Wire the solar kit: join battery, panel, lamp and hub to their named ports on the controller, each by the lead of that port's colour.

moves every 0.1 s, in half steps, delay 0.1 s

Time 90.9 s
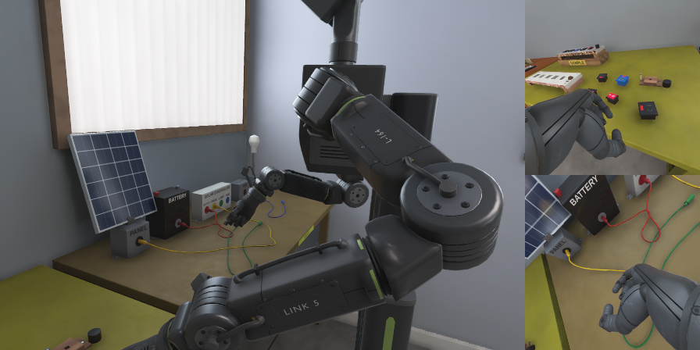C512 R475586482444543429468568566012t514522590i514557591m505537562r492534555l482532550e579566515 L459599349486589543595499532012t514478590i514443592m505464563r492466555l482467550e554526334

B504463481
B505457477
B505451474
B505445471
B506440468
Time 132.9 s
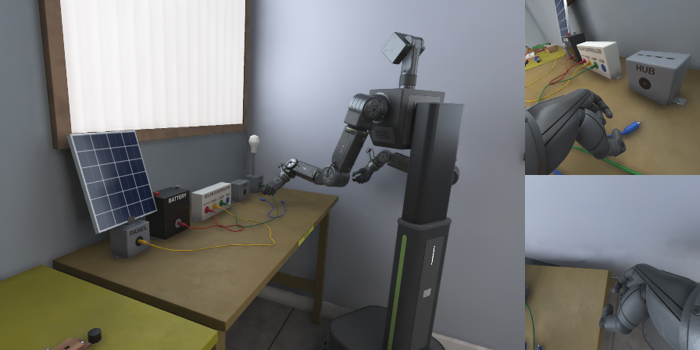C512 R622586664410543492526568568012t514522590i514557591m505537562r492534555l482532550e717566610 L509608644467589533571500571012t514478591i514443592m505463562r492466556l482467550e580567582

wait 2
L492514507
L480530516
L474546522
L474550522t500498500i500503500
L482548515t500495500i500505500
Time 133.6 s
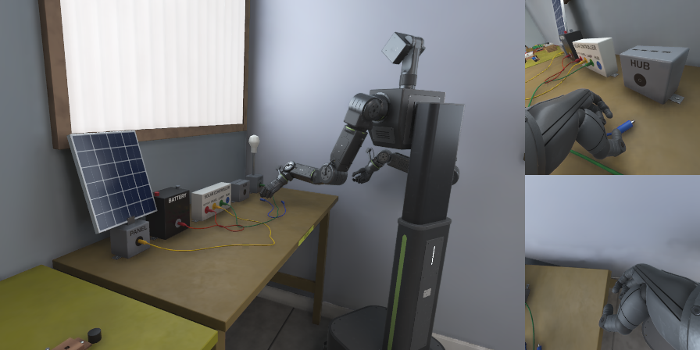C512 R622586664410543492526568568012t514522590i514557591m505537562r492534555l482532550e717566610 L505613646467589533571500571012t514478591i514443592m505463562r492466556l482467550e578566585

L491538509
L497524501i501505500
Li501505500
hold
Lt499498500
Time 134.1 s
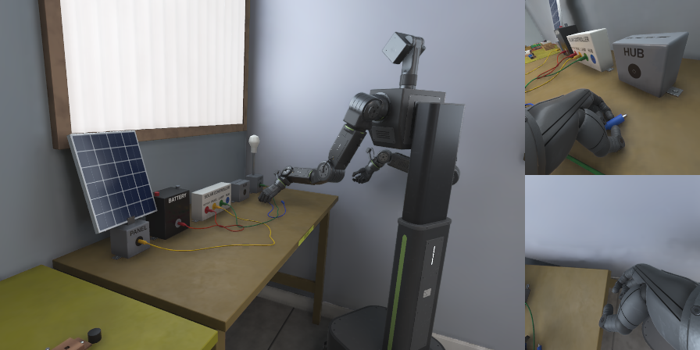C512 R622586664410543492526568568012t514522590i514557591m505537562r492534555l482532550e717566610 L504619648467588533571500571004t515473590i515450592m505463562r492466556l482467550e576564589

L500506500t499498498i500504498r500500499
Lt501490495i502511494m500500498r500500498l501500499
Lt502482490i504518488m500500497l501500498
Lt502481489i504518488r500500497
Lm500500497l501500498
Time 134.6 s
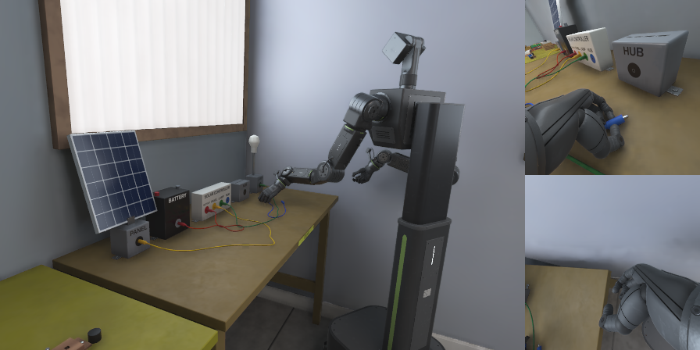C512 R622586664410543492526568568012t514522590i514557591m505537562r492534555l482532550e717566610 L503619648467589533571500571001t516472589i516453590m505463560r492466554l482467548e576564589

Lt502482490i503517489r500500498l501500498
Lt502483491i504516490m500500497r500500498
Lt502484492r500500498l500500498
Li503515491m500500497r499500498l500500498
Lt502486494i503514493r499500498
L502494496t501488495i502512494m500500498r500500498l500499498
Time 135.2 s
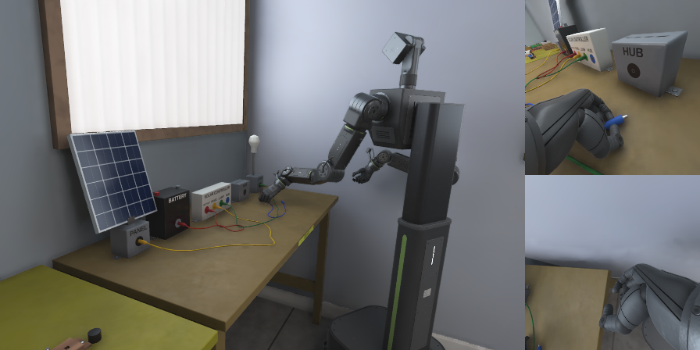C512 R622586664410543492526568568012t514522590i514557591m505537562r492534555l482532550e717566610 L503619648467589533571500571000t515471589i516453590m505463556r492466551l483467545e576564589

L502476496m500500498r500499498
L500456496502498496500t501489495i502511494m500499498
L496436495508496493500t501493497i501508496r500499498l500499499
L493438492517492486500t501497499i500504498
L490454490524488481500m500500501r500499499l500499500
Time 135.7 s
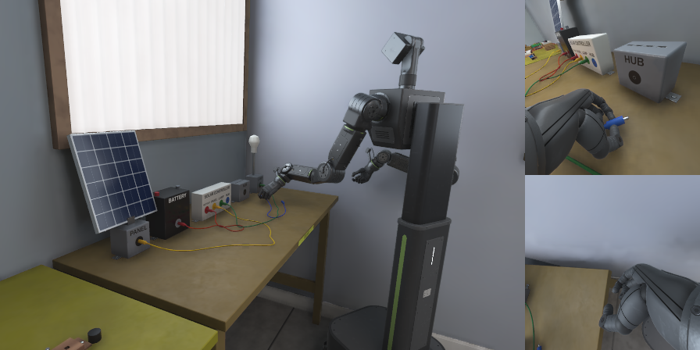C512 R622586664410543492526568568012t514522590i514557591m505537562r492534555l482532550e717566610 L503613648468589534570498571002t514472590i517453592m505462553r492465548l482466543e577565588

L487472486530484475500t501497499i499504498r500499501l500500501
L484484487532482474500m500501502r500500502l500500502e489498494
L484488487533482473500m500501502
L484490487533480473500
L485490485533480473500
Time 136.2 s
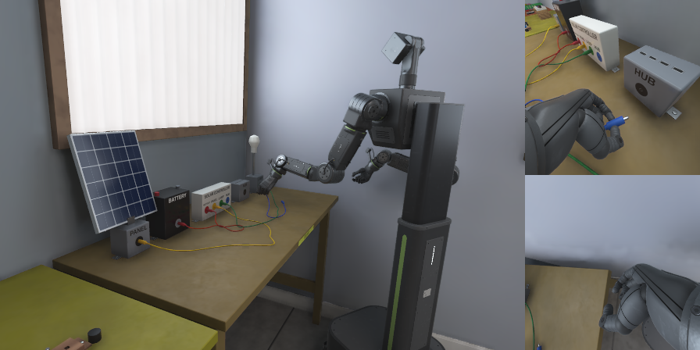C512 R622586664410543492526568568012t514522590i514557591m505537562r492534555l482532550e717566610 L501607646478585548560472575003t514473590i515452592m505463555r492465549l482466544e576565586

L487490486535480474500
L487490486535482474500
L484492487533482473500e487496495
L477500492529484477500e470490493
L462512502521488482500e455482498
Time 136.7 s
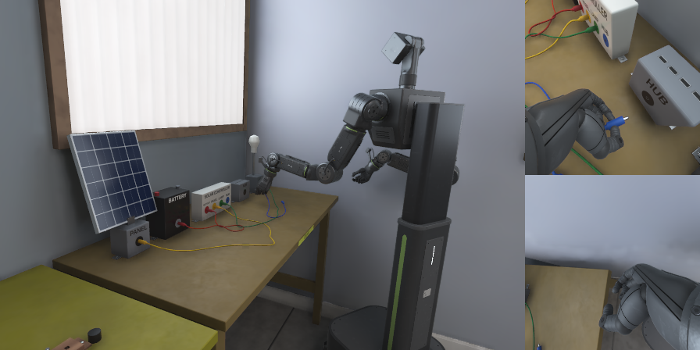C512 R622586664410543492526568568012t514522590i514557591m505537562r492534555l482532550e717566610 L498605644486574566541444572002t514473590i515452592m505463555r492465549l482465545e574564587

L455522512515492490500e451476510
L455526516508496493500t500496499
L465520513t500495498i501505497
Lt501494498i501506497m500499499r500500499
Ll500500499
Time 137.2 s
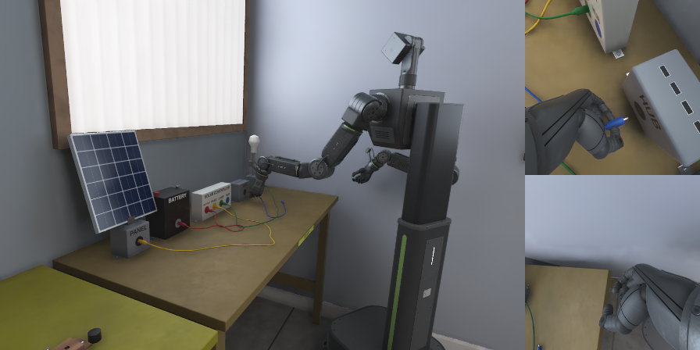C512 R622586664410543492526568568012t514522590i514557591m505537562r492534555l482532550e717566610 L489609647489568573531433567002t514473590i515452592m505463555r492465549l482465545e565560588

L501498498t501496499i501504498
hold
Lm500500501l500500501
Lr500500501
hold
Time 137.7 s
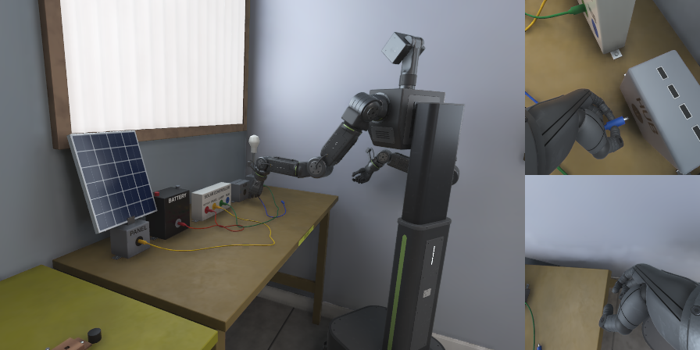C512 R622586664410543492526568568012t514522590i514557591m505537562r492534555l482532550e717566610 L488609647488568573531433567003t514473590i516452592m505463555r492465548l482466544e564559589

hold
L503498499
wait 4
L502498501
hold
hold
L503498499
hold
hold
L497496501500496500500
L492496502500492500500
L491496504500490500500
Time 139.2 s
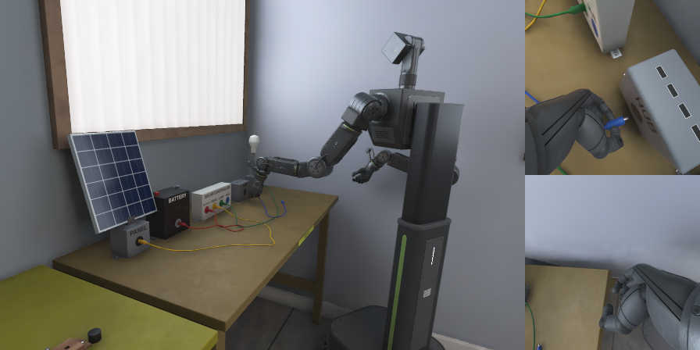C512 R622586664410543492526568568012t514522590i514557591m505537562r492534555l482532550e717566610 L488609647488568573531433568003t514473590i516452592m505463555r492465549l482465545e564559589

L492498502500492500500
L492496502500494500500m500501501r500500501
L491496504
L489496503
L491498504
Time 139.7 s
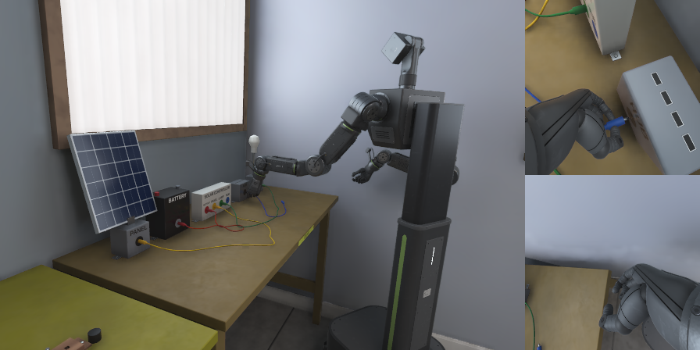C512 R622586664410543492526568568012t514522590i514557591m505537562r492534555l482532550e717566610 L486609648484568572527433569002t514473590i516452592m505463556r492465550l482465545e563557591

L494498503
hold
hold
Lt501495498i500505498m500499500r500500499
Li501506497m500499499l501500499
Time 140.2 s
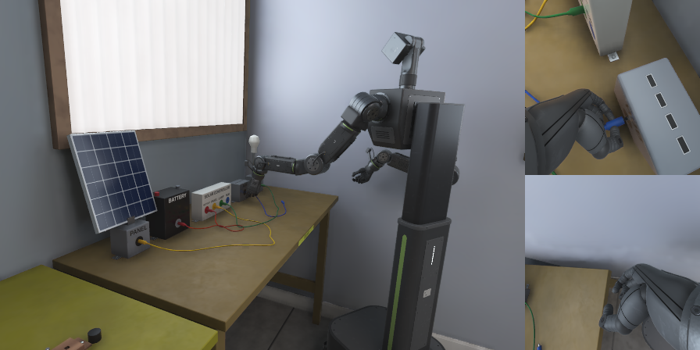C512 R622586664410543492526568568012t514522590i514557591m505537562r492534555l482532550e717566610 L485609649484568572527433569002t514473590i516452592m505464556r492465550l482465545e561556592

Lt501494498m500499498r499500498
Lt502493497i502507496l500500498
Li501508496m500500498r500499498
Lt502493497
Lr500499499
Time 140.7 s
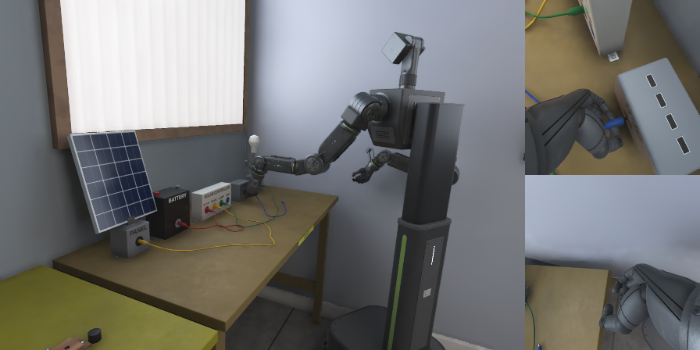C512 R622586664410543492526568568012t514522590i514557591m505537562r492534555l482532550e717566610 L485609649484568572527433569002t514472590i515452592m505463554r492464548l482465543e561556592

Ll500499500
hold
L500498500t502488494i502512493l501500501
L498498504t503481489i504518487m500500501
L494498506t504479487i505519485l501500500
L491496509i503520485m500499500
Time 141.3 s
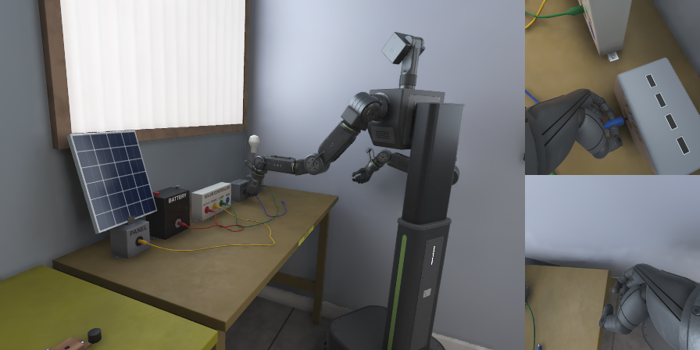C512 R622586664410543492526568568012t514522590i514557591m505537562r492534555l482532550e717566610 L485609649484568572527433569001t513471589i516453592m505463554r491464548l482465544e561556592

L488494509
L487494511
L487494511m500500499
L484492512
L486494513
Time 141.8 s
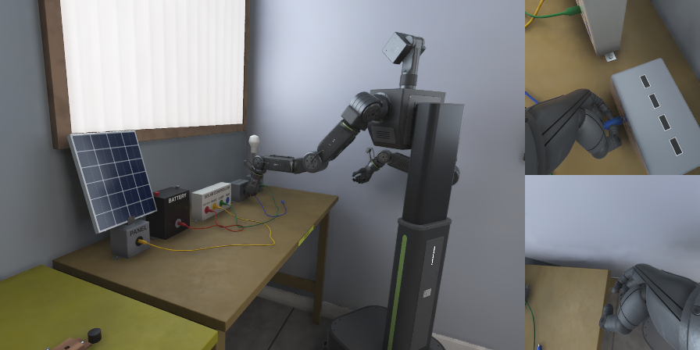C512 R622586664410543492526568568012t514522590i514557591m505537562r492534555l482532550e717566610 L483609650484568572526433569001t513470589i516452591m505462553r491464547l482465543e560554594

hold
hold
hold
hold
L501496503
L508498498
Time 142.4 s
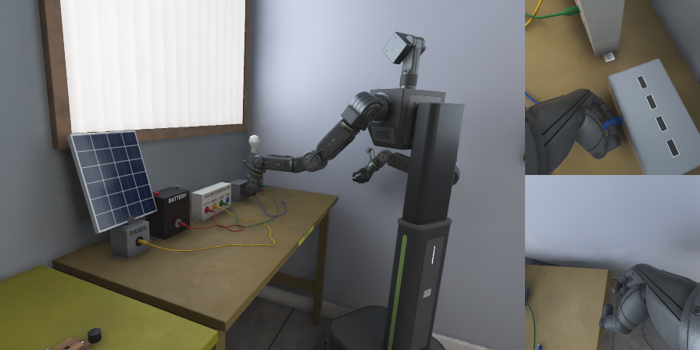C512 R622586663410543492526568568012t514522590i514557591m505537562r492534555l482532550e717566610 L483609650484568572526433569000t512470589i515452592m505462553r491464547l482465543e559553595

L509498496
hold
hold
hold
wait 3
L500496500t503482489i504519487m500500501
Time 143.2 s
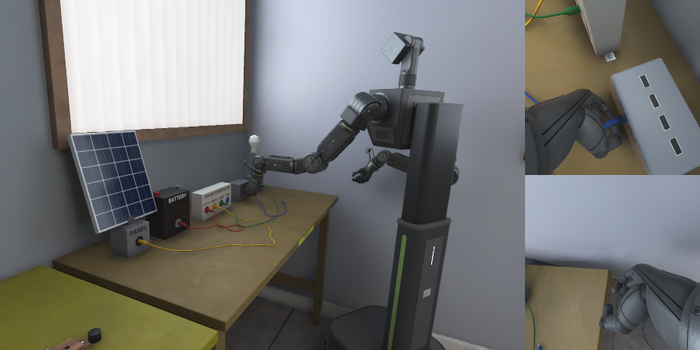C512 R622586664410543492526568568012t514522590i514557591m505537562r492534555l482532550e717566610 L483609650484568572527433569000t514470589i516452592m505462553r491464547l482465543e560555594

L496496503t501492497i501509494m500501504r500502502l501501503
Lt500503500i499496499m500501508r500502506l500501503
Lt500508502i499491500m500500506r500502507l501502506
Lt501509502i499491500m500500503l500501504
Lt501507501i499493500m500500502r500500503l500501503
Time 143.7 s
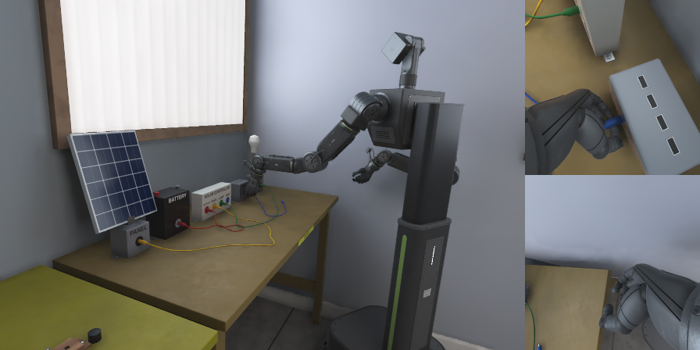C512 R622586664410543492526568568012t514522590i514557591m505537562r492534555l482532550e717566610 L483609650484568572527433569007t514474590i515446591m505463559r492466553l482467548e560554594

Lt501502500i500498500m500501503r500500502
Lt500500499l500500501
hold
Li500501500m500499502
L503494495
L507484483501500503500m500499502
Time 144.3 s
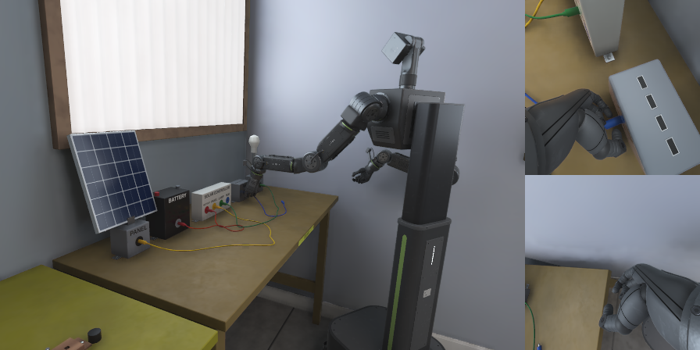C512 R622586664410543492526568568012t514522590i514557591m505537562r492534555l482532550e717566610 L483609650484568572527433569012t514478590i514443591m505464561r492466556l482467550e559554594

L516472470503500506500
L528460458506500510500
L549452452507504513500m500500499
L573450451505508516500e566552418
L583460457501516519500e561544406
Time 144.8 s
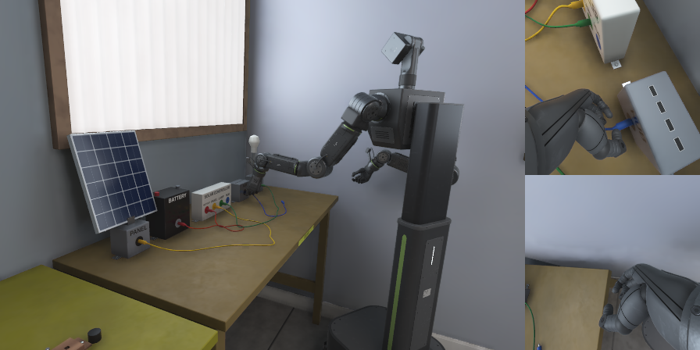C512 R622586664410543492526568568012t514522590i514557591m505537562r492534555l482532550e717566610 L486603644482565573530433568013t514478590i514443591m505463563r492466556l482467550e566560587

L580480471493524521500e547532414
L568500485486530522500e535520432
L558512491481534522500
L552514492479534521500
L550514491477534521500
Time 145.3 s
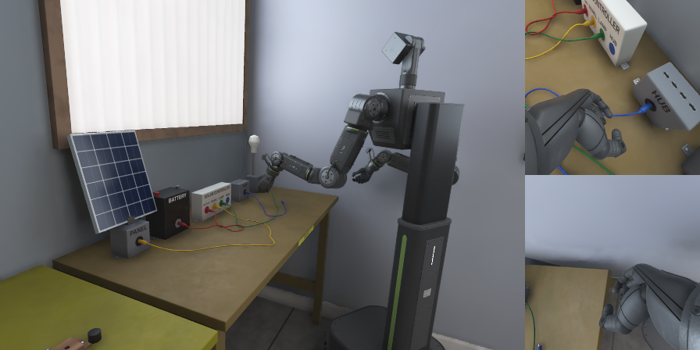C512 R622586664410543492526568568012t514522590i514557591m505537562r492534555l482532550e717566610 L501599638483567572550443565013t514478590i514443591m505463562r492466556l482467550e576567571

L550514491479534522500e528508465
L550514493479534522500e528506465
L550514493479534521500
L550514493479534522500
L550514491479534522500
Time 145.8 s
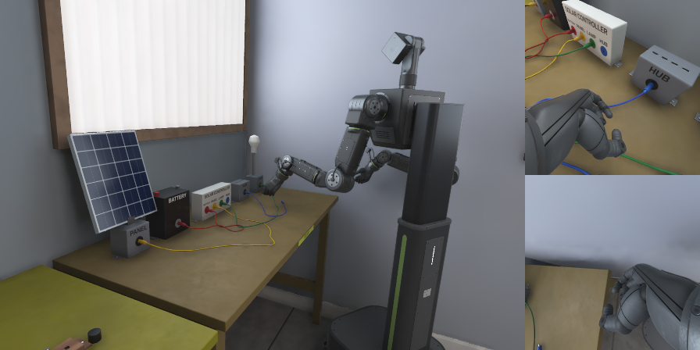C512 R622586664410543492526568568012t514522590i514557591m505537562r492534555l482532550e717566610 L511603637489576564573462557013t514478590i514443591m505463562r492466556l482467550e581569563

L550514491479534522500
L550514491478534520500
L550514493478534520500
L550514493479534521500
L550514493479532521500
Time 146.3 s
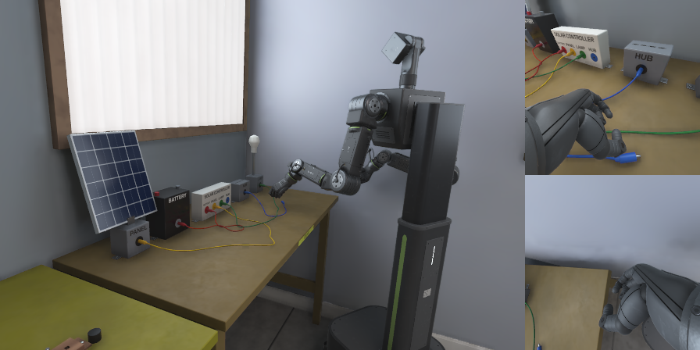C512 R622586664410543492526568568012t514522590i514557591m505537562r492534555l482532550e717566610 L521606635491584554589483542013t514478590i514443591m505463562r492466556l482467550e584568555

L545514493483530518500
L538512493485524515500
L525508496490516510500
hold
L505500498
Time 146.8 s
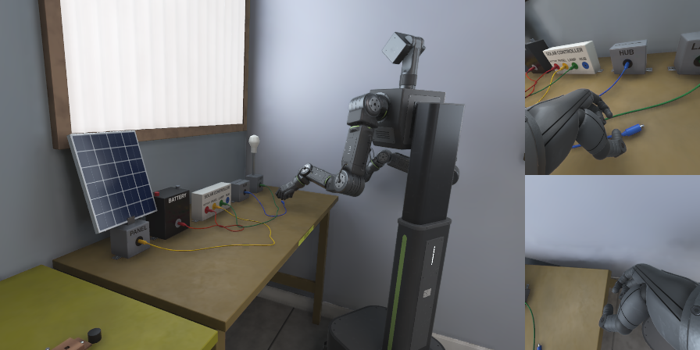C512 R622586664410543492526568568012t514522590i514557591m505537562r492534555l482532550e717566610 L530609633490589545597499524013t514478590i514443591m505463562r492466556l482467550e586567549

hold
hold
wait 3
L499512513
L496524528500502500500e490504526
L494536536e490506535
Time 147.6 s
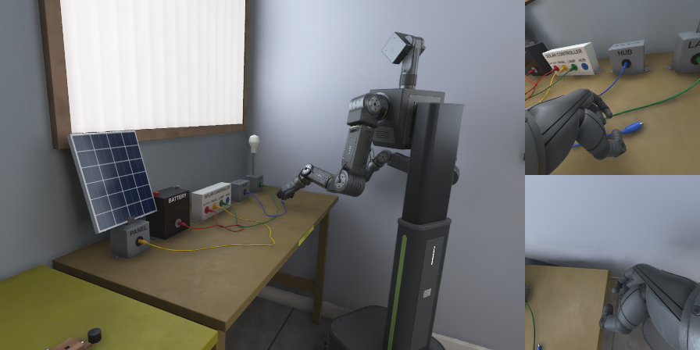C512 R622586664410543492526568568012t514522590i514557591m505537562r492534555l482532550e717566610 L530610633490589544597500523013t514478590i514443591m505463562r492466556l482467550e586567549

L493542533t500498500i500502500e491506534
L496542523t500495500i500505500
L499536513
L500522504i500505500
Li500505500
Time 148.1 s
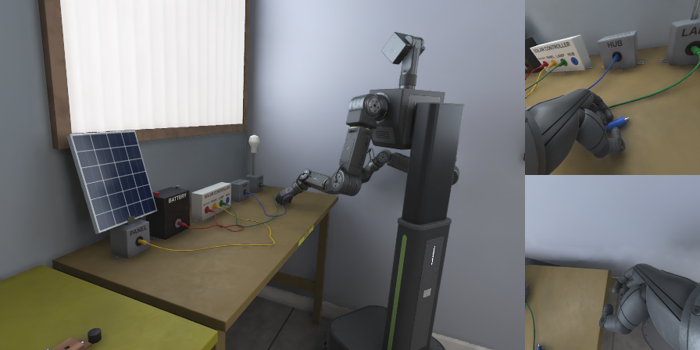C512 R622586664410543492526568568012t514522590i514557591m505537562r492534555l482532550e717566610 L529618640490589544597500522007t514475590i515447592m505463562r492466556l482467550e585569556

Lt500499501
Lt499498501
Li500500501
Lt500495498i501506497m500500499r500500499l500500499
Lt501487493i503514492m500500497r500500497l500500498
